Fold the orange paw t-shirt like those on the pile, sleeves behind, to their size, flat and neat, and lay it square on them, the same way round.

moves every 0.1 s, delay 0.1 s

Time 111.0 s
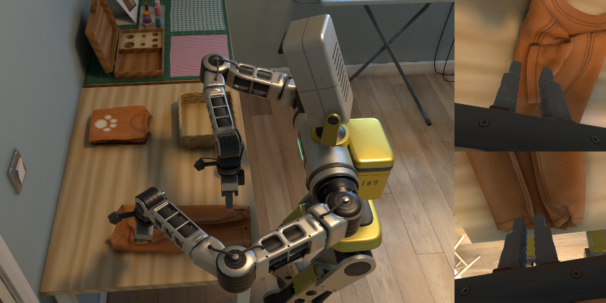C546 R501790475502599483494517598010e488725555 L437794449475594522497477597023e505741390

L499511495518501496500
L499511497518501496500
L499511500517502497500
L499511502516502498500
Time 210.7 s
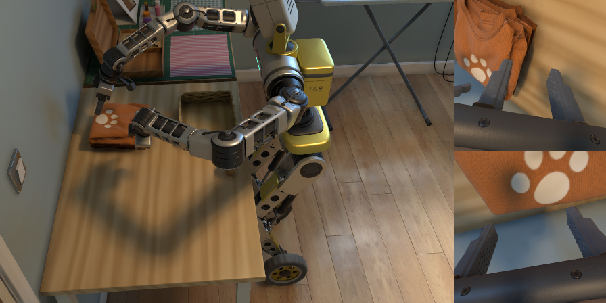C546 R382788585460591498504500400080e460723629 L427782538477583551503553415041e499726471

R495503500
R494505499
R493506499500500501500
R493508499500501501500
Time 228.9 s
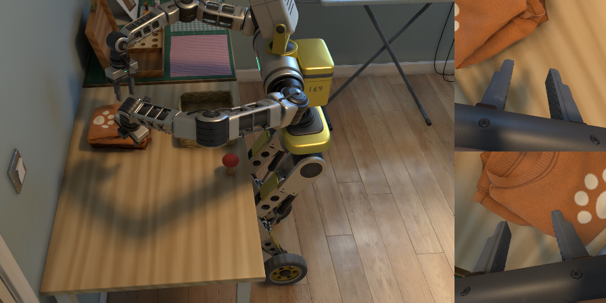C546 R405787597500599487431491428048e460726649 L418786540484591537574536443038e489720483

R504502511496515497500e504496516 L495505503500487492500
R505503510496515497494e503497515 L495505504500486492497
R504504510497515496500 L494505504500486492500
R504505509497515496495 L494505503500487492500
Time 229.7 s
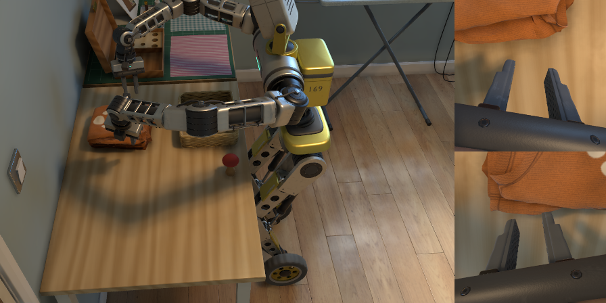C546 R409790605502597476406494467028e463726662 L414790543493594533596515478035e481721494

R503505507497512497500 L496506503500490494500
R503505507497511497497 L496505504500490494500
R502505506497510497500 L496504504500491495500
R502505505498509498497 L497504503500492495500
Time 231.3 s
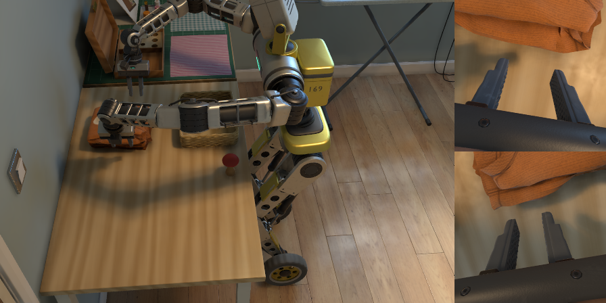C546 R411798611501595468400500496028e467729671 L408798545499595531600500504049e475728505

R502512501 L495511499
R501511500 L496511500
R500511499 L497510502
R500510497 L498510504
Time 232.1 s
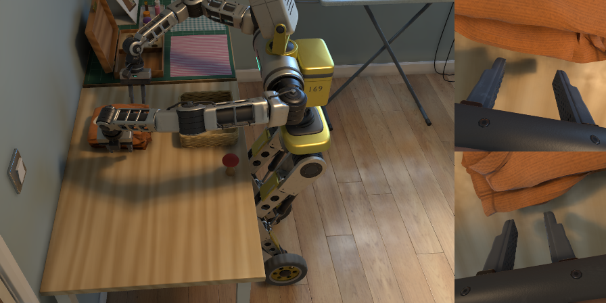C546 R412806610501595469400500496032e466733670 L406806547499595531600500504055e473735510

R500499496 L500500505
R500499495 L499499506
R500499494 L499499506
R500499494 L500499507
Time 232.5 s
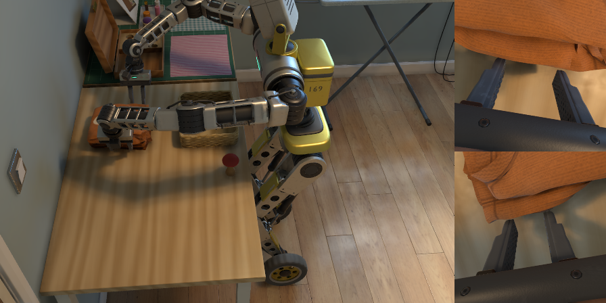C546 R412806608501595469400500496032e465734669 L406806550499595531600500504055e473736511

R500499494 L500499507
R500499494e499496496 L500498508
R500499494 L500498508
R500498494 L500498507
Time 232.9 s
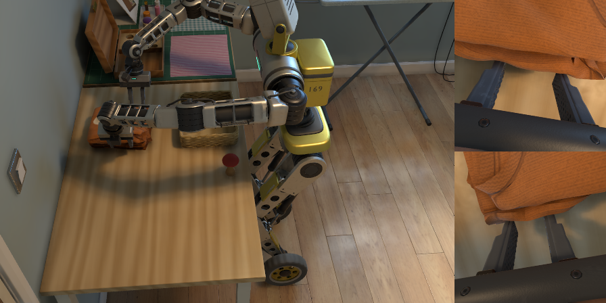C546 R412805605501595469400500496032e464733667 L406805553499595531600500504055e473735513

R501498494 L499499506
R501499495 L499499506
R500499496 L500499505
R499499497 L500499504
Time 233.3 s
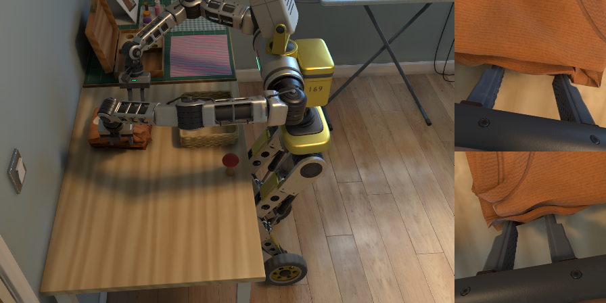C546 R413805603501595469400500496032e464732666 L405805555499595531600500504055e472735515

hold
R500500499 L500500501
hold
hold
R500500503 L500500497
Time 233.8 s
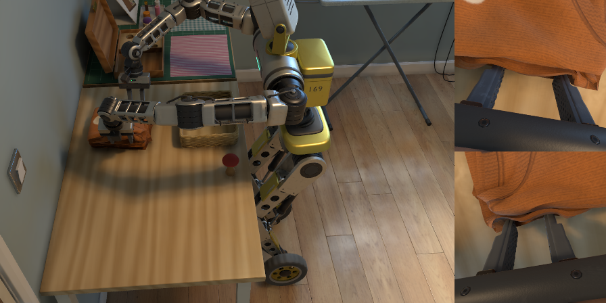C546 R412805602501595469400500496032e464732665 L405804556499595531600500504055e472735516

R500500507 L500500493
R500500509 L500500491
R500499509 L500499491e501496496
R500499508 L500499491
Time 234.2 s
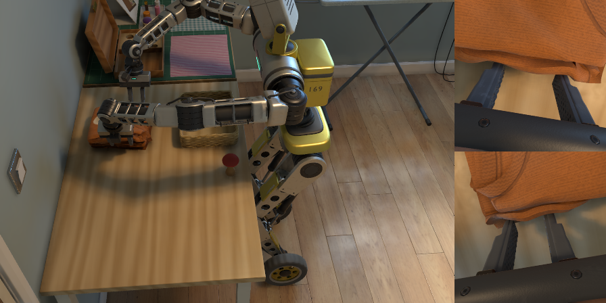C546 R412805605501595469400500497032e464732667 L405804553499595531600500504055e472735514

R500498506500499500503 L501498492
R500496504 L501496495
R499493502 L500493498
R499489500 L500490499499500500500
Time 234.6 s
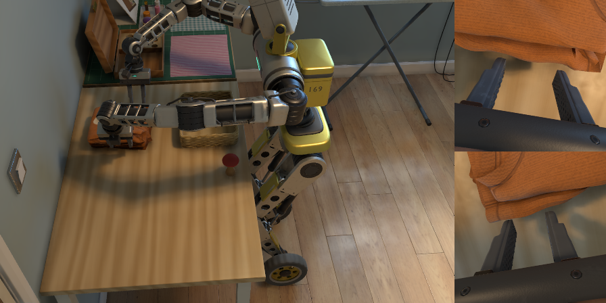C546 R412803607501595469400500496035e465732669 L406803550499595531600500504055e473733512

R499486500500500500504 L500487499
R500487500 L500487499500500500500
R499489499500500500503 L500488501
R499491497 L500491503
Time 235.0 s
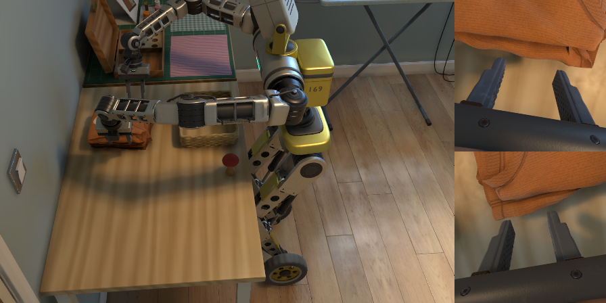C546 R412798607501595469400499496042e466730669 L406798550499595531600500504055e473730511

R499492494501500500503 L499492505
R499493492 L499493507
R499494491500500500500 L500494508
R499495490 L500495509
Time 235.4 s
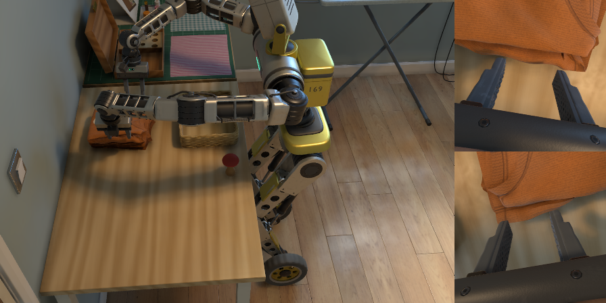C546 R411794604501595469400500496045e465728668 L405794553499595531600500504055e473729512

R499496490500500500503 L499496510
R499497491 L499497509
R499498493 L499498507
R499499496 L500499504
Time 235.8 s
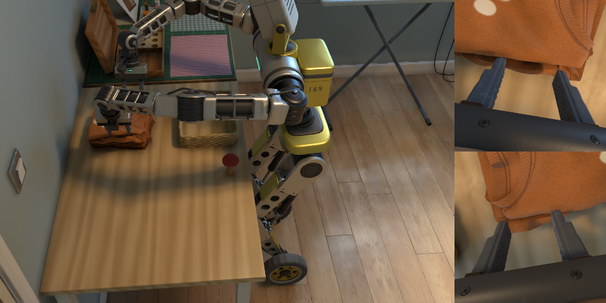C546 R411793600501595469400500496048e464727665 L405793557499595531600500504055e473728515

hold
R500500500
hold
R500500500500500500503
R497500499 L500501502
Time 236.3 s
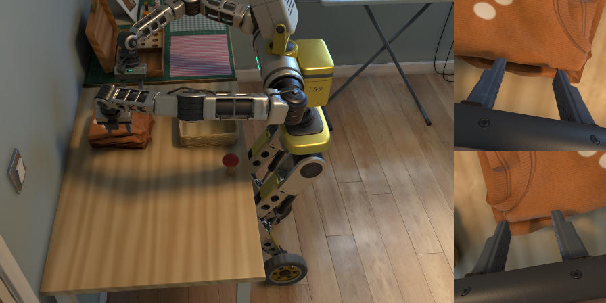C546 R411792600501595469400500496048e464727664 L405792557499595531600500504055e473728516

R495501497500501500504 L501501504500500500503
R493503496 L502502505
R492503496500500500505 L502503506
R493504496 L502504506
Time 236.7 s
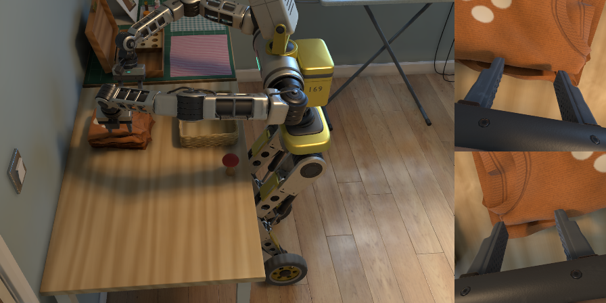C546 R409793599501595469400500496055e463728661 L406793559499595531600500504058e473728516

R494505496500500500504 L503505505
R495506497 L502506504
R496506498 L501507502
R497507499 L500507502
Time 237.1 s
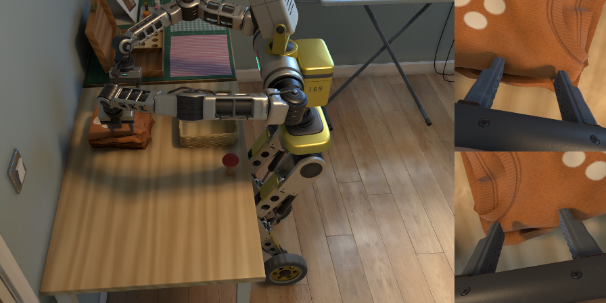C546 R406795597501595469400500496064e461730658 L407795561499595531600500504058e473729517

R499508500 L500508501
R500509501 L500509500
R499509500 L500509500
R499508500 L500508500
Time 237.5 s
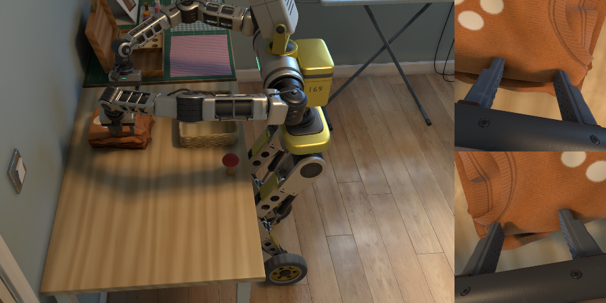C546 R406798597501595469400500496064e461732657 L407799561499595531600500504058e472731517

R500507500 L500507500
hold
hold
hold
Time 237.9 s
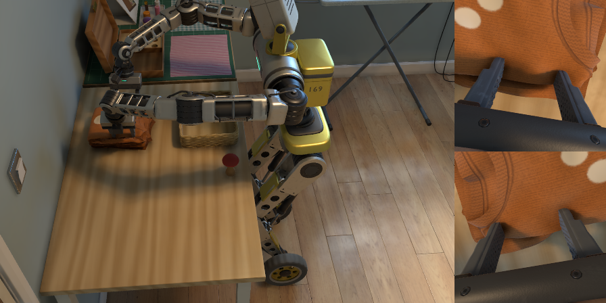C546 R405801597501595469400500496064e461733657 L407801561499595531600500504058e472732517

R500501500 L500501500
R500503500 L500502500
R500504500 L500504500
R500504500 L500505500
R500503500 L500505500
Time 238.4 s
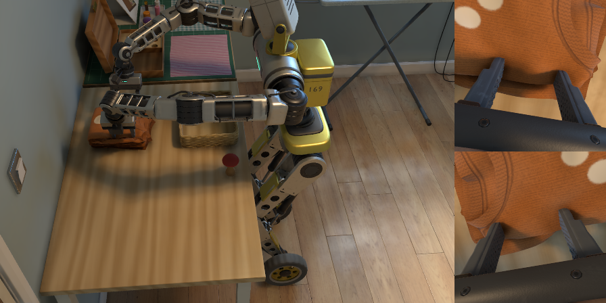C546 R405802597501595469400500496064e461734657 L407802561499595531600500504058e472733517

R500503500 L500505500500500500503
R500503500 L500505500500500500503
R500504500 L500505500
L500505500500500499497
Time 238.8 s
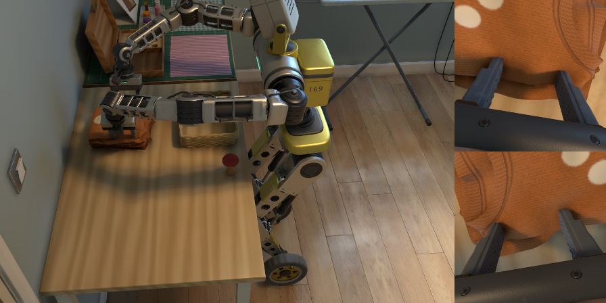C546 R405802597501595469400499496064e461734657 L406802561498595531600501504061e472733517

R500504501500500499500
hold
R500503500
hold
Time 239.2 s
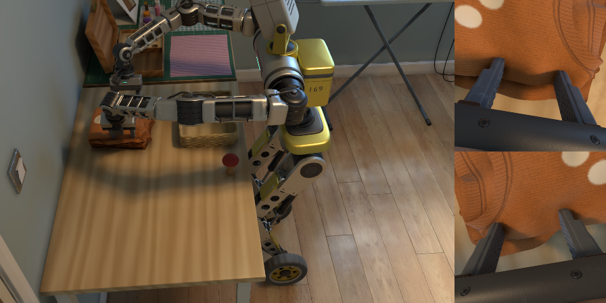C546 R405803597501595469400499496064e461734657 L406802561498595531600501504058e472733517

hold
L501505500499500499503
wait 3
R500499500 L500501500
R500494500 L500496500
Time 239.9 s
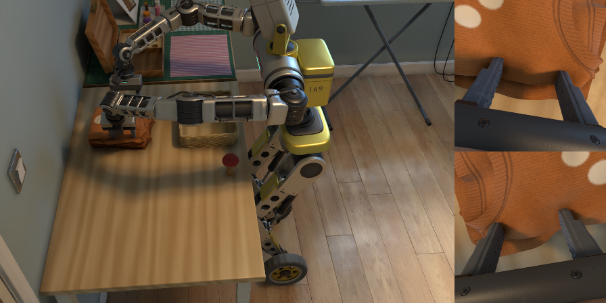C546 R405803597501595469400499496064e461734657 L406802561498595531600501504060e472733517

R500490500 L500492500500500499497
R500487500 L500488500
R500486500500500499500 L500486500500500500504
R499486500500500499503 L500485500500500500508
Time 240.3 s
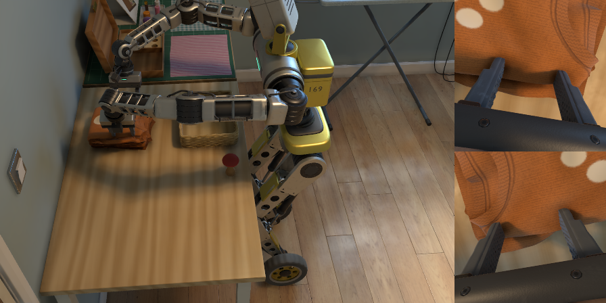C546 R405799597501595469400500496064e461732657 L406799561499595531600500504058e472732517

R499485501 L500485499
R500484502 L500485498
R500486502 L500486497
R499487502500500500503 L500488497500500500504
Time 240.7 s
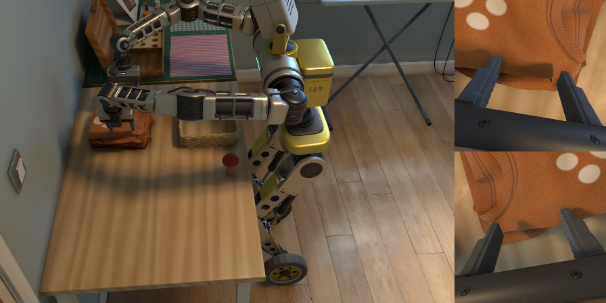C546 R405792597502595469400501496067e461730657 L406792561499595531600500504066e473728517

R499489502 L500489496
R500491502 L500491497
R500495501 L500495498
hold
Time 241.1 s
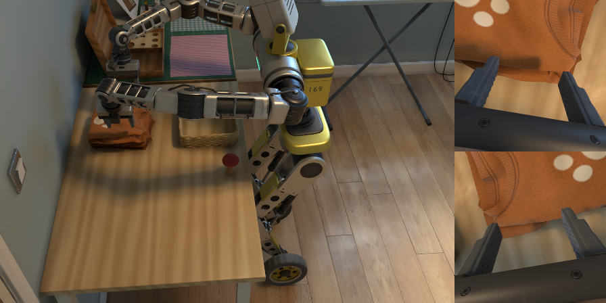C546 R405787598502595469400501496070e462727658 L407788559499595531600500504070e473725515

hold
hold
R501502503500500500497 L499502497
R503503506500500500492 L499503494500500500497
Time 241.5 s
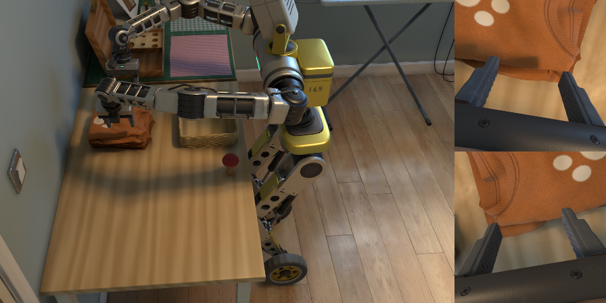C546 R405787598502595469400501496070e462727658 L406787559499595531600500504070e473725515

R504504509 L499504492
R504505510500500500495 L500505491
R505507511 L499506490
R506508511500500500493 L498507489
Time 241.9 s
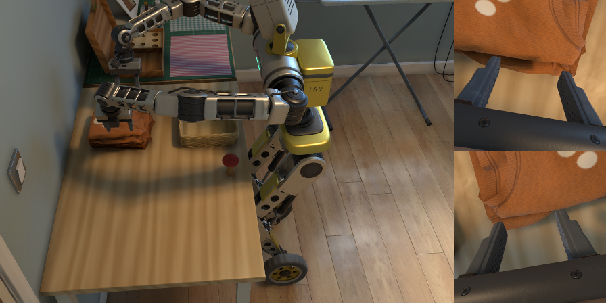C546 R407789602502595469400501496057e463728662 L406789555499595531600500504067e473726514

R506509511 L498508489
R506510510500500501494 L498509490501500500497
R506511509 L498511491
R506512508500500500495 L497512492500500501500
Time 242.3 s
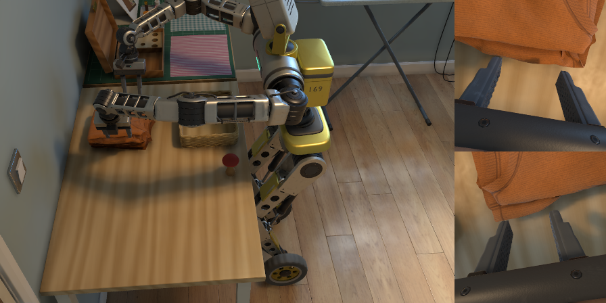C546 R409793607501595469400500496044e465729667 L405793551499595532600499504064e473729512

R507513507 L496513492
R507514506500500500496 L496514493
R505514505e502503505 L497514495
R505514503e501503503 L498514497
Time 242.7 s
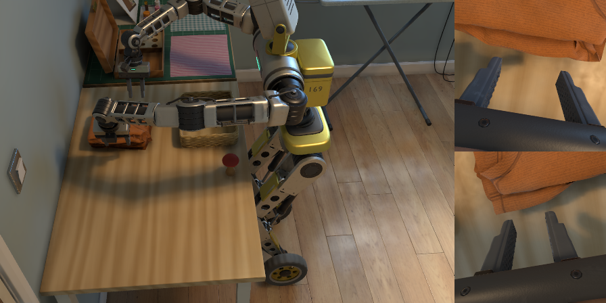C546 R412799610501595469400500496035e466731671 L404799547498595531600500504064e473733511

R503512500e500504501 L498513499
R502512499e500504500 L498512501
R501510498 L499510502
R501508497 L499508503
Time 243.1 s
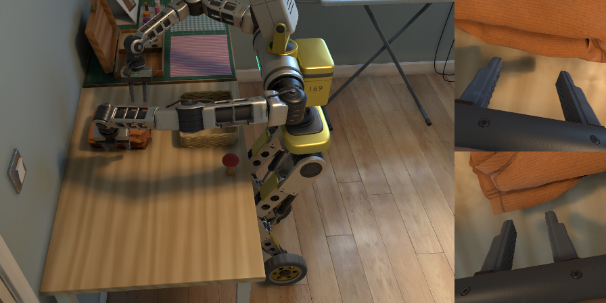C546 R413804610501595469400500496035e466732672 L403804547499595531600500504064e472737513

R500504496 L499504503
R500502496 L500501504
R500500496 L500499505
R500499495 L500499505
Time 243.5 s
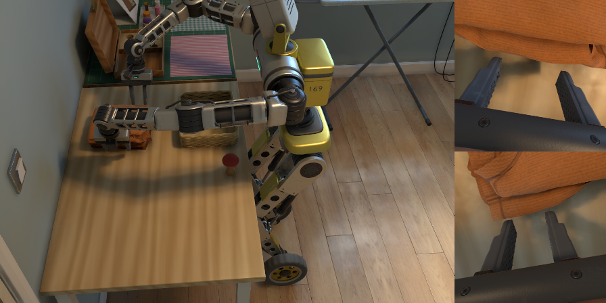C546 R414806608501595469400500496035e466733671 L403806549498595531600500504064e472738515

R500499494 L500499506
R500499493 L500499506
R500499493 L500499507
R500499493 L499499507
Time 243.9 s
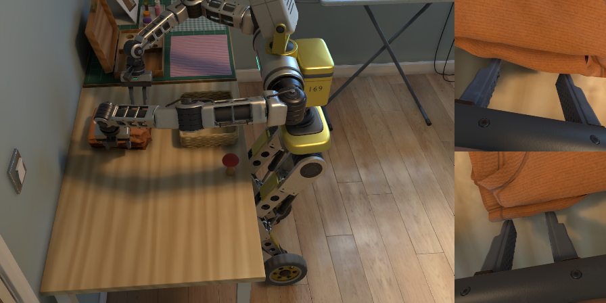C546 R414806606501595469400500496035e465733669 L403806551498595531600500504064e472738516

R501499493 L500498507500500500497
R501499493 L500499508
R500499493 L500499507
R500499493 L500499507
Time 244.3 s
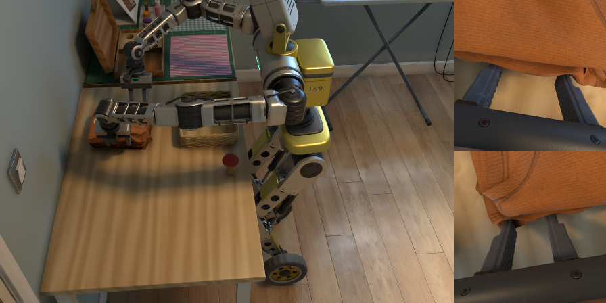C546 R414805603501595469400500496035e464733667 L403805555498595531600500504061e472738518

R500499493 L500499507
R500499494 L500500507
R500499495 L499500506
R500500495 L499500505
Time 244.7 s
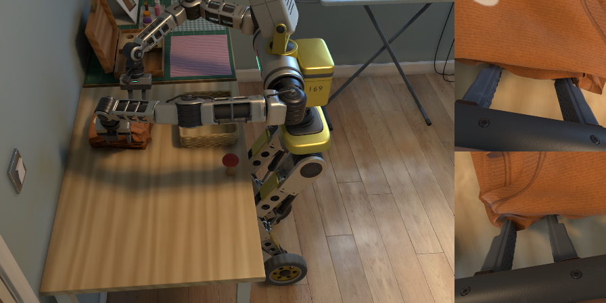C546 R414804600501595469400500496035e464733665 L403804557499595531600500504061e471738520

L500501503
hold
hold
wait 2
R500499502 L500498499
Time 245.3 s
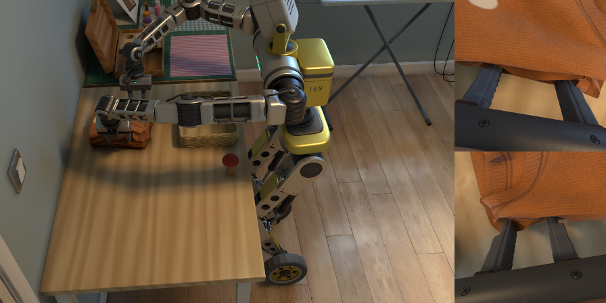C546 R414804599501595469400500496035e463733665 L403804558499595531600500504061e471738521

R500497504 L500496497500500499500
R500496506 L499496495
R500496508 L500498493
R499497511 L501498489
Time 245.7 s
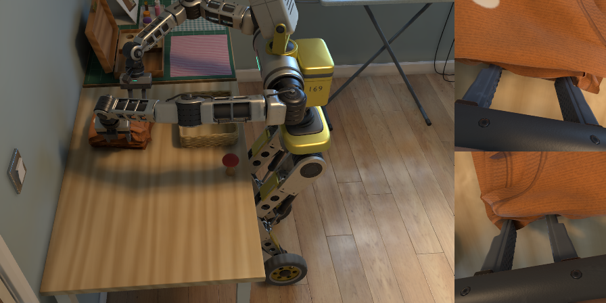C546 R414803601501595469400500496035e464732666 L403803557499595531600499504061e471738521

R499498512500500499500 L501498487
R499498511 L500498489
R499497509500500500510 L500497492500500500508
R498494506 L501494495
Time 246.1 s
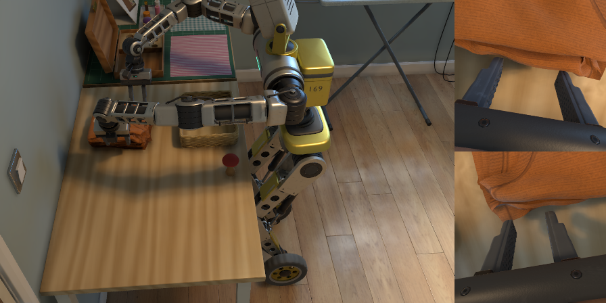C546 R414802605502595469400501496035e465732669 L403802552499595531600500504061e472737517

R496491502500500500511 L501490497500500500513
R493487501 L501487499
R492485500500500500510 L502486500500500500507
R493485499 L503485500
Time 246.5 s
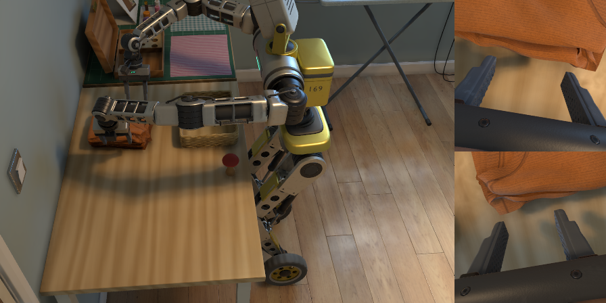C546 R412798607501595469400500496054e465731669 L403798551499595531600500504076e472734515

R494486499500500500510 L502485500500500500506
R494486499 L502486500e502487499
R494487499500500500509 L502487501500500500505e502488499
R494487498e498492493 L503487502
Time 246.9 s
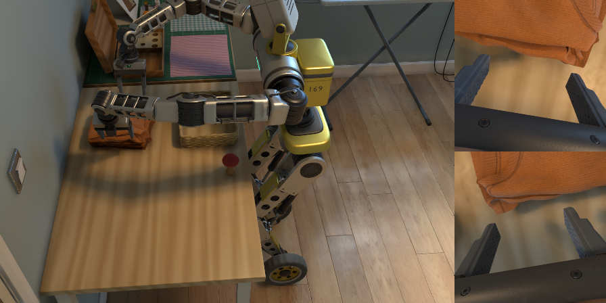C546 R409792607501595469400500496074e465729667 L404792550499595531600500504089e473729513

R495488497500500500509 L503488502500500500505
R495488496 L502488503
R495489496500500500507 L502489503500500500505
R495489496 L502489504
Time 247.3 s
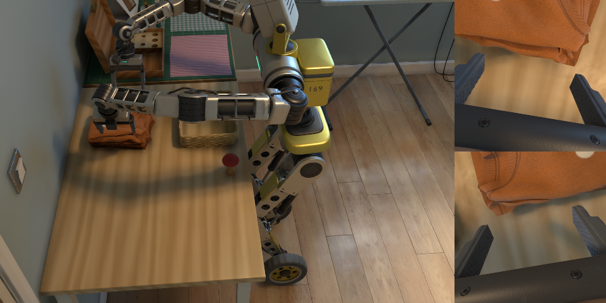C546 R407786605501595469400500496092e464726665 L405786551499595531600500504099e474725512

R496490496500500500506 L502489503500500500504
R497491497 L502491503
R497491496500500500505 L501492503
R497492496 L501492503
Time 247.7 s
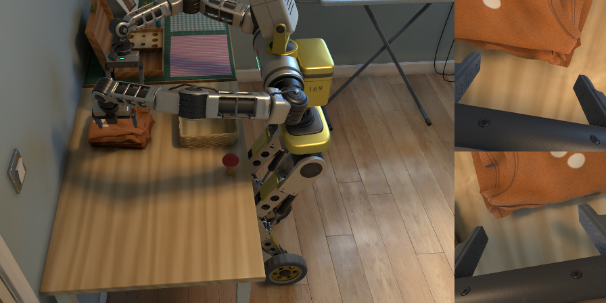C546 R405782604502595469400500496105e463725662 L406782553499595531600500504108e474722512

R498494497 L501494503
L501497501
hold
L500500500
